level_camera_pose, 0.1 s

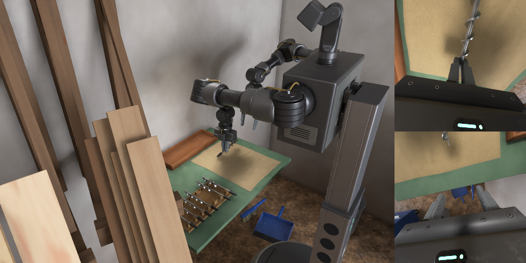R 252 853 1499, -13 98 -15, -74 0 67, 70. L 107 889 1319, 0 100 -1, 79 -1 -61, 7. Base. Camera 963, -2 51 86, 100 5 0
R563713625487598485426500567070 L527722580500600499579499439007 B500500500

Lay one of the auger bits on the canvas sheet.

R563713624 L528731584500600500574500433000
